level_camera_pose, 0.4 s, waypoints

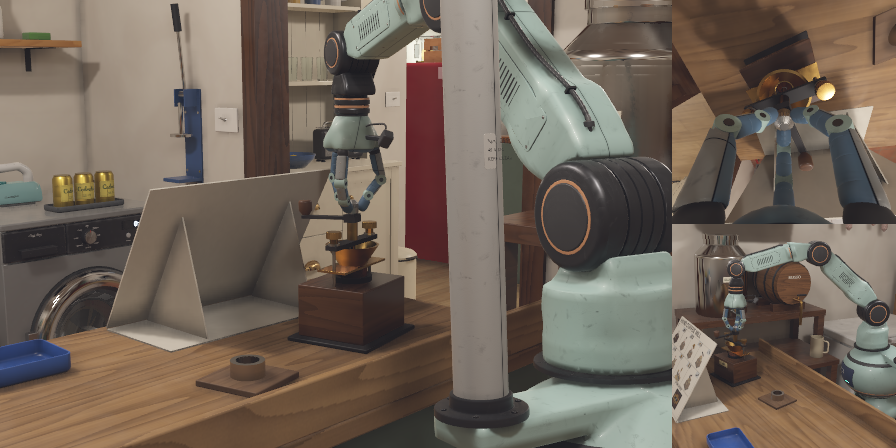R 26 226 1553, 0 100 1, -99 0 -12, 16, tips 0 -16 146, 14 9 146, -14 7 146. Base. Camera 457, 0 17 99, 100 1 0
R506557638500600501401500488016t500500500i500500500m500500500 B500500500

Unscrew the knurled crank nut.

R507556638500600501449501414003t500511494i489491493m515492491
